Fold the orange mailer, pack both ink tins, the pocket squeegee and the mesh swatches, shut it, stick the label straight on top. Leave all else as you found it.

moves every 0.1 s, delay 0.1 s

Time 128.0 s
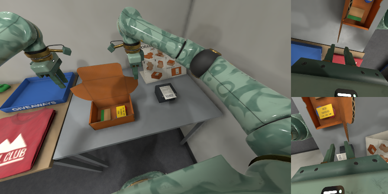C549 R485577353500600499475501597030e550542323 L405577337500600499525499403030e387540268 E484549

R496500508 L509499502
hold
hold
R498522501500500500496 L501523501499500499496
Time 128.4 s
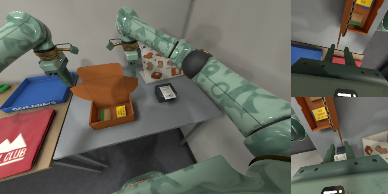C549 R483577358500600500475500597030e542543322 L409577339500600500526500403030e391539271 E484549

R495541502498499500500 L502542501
R496533502 L501533501
R499511501500499500474 L500511500500500500474
R501500499
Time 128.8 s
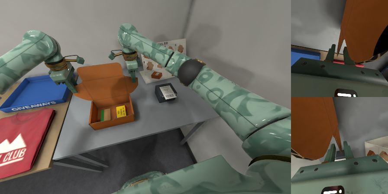C549 R481589358500600498474502596003e541550320 L409589339501600498526498403002e391546271 E484549

L501500498
hold
R499499498500504500500 L500500499500497500500
R500499489501523500500 L504500491500478500500
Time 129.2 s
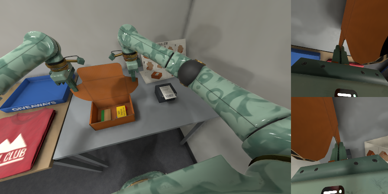C549 R481589358500600498474502597002e541550321 L409589339501600498526498403002e391547271 E484549

R500499481501542500500 L509500483500458501500
R496499477501552500500 L514500481500448501500
R492499477500554499500 L517500483500446500500
R487499478500554499500 L521500487500446500500
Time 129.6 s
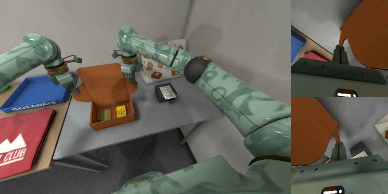C549 R481589351500600499535501594002e546548322 L413589333500600499577499436002e387544268 E484549

R484499481500554499500e493487500 L523499491499446500500
R480499485500553500500e487487499 L524499496499446500500
R480499488502550500500e486487498 L524500499501450501500
R487501487507532502500 L517503495507468501500
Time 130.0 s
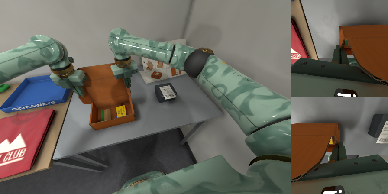C549 R475589344500600498592501540002e544542322 L422589330500600499599500511002e386537267 E484549

R495504486513512503500 L511506490512488502500
R500507485515502504500 L507508487514498503500
R502508486515500504500 L507509487514501503500
R502509487516499503500 L506510487515502503500
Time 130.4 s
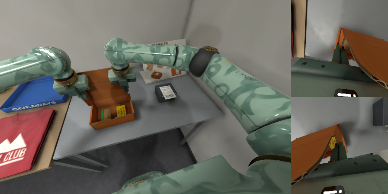C549 R473591339495599516598502520002e547541323 L425591326495598517595499531002e383537263 E484549

R501509487515498503500 L506510487515502503500
R501510488515499503500 L506511488514501504500
R501511489516499503500 L506512489514501504500
R501512490516499503500 L506512490515502503500
